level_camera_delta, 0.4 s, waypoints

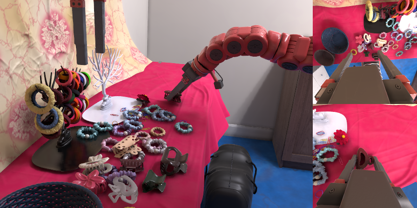R 78 411 1079, -51 79 35, 56 0 83, 51. L -116 152 610, 0 100 0, 20 0 98, 80. Camera 439, 1 38 92, 100 -3 0

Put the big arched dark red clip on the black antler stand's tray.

R501443500500500500492 L500500500500500500500
